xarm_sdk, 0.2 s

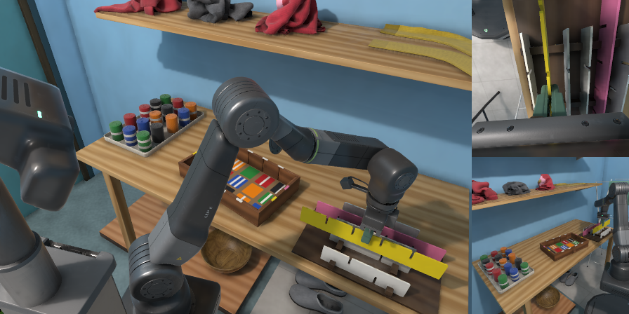R 283 -501 116, 0 0 -100, 95 -30 0, 3. Base. Camera -315 -293 768, 78 19 -60, 24 -97 1
arm.set_servo_cartesian([282.5, -501.1, 116.1, 179.8, -0.1, 72.5])
arm.set_gripper_position(26)
base.move(0.0, 0.0, 0.0)

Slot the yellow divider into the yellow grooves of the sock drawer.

arm.set_servo_cartesian([303.5, -460.5, 135.0, 180.0, -0.3, 71.8])
arm.set_gripper_position(0)
base.move(-0.1, 0.1, 0.0)
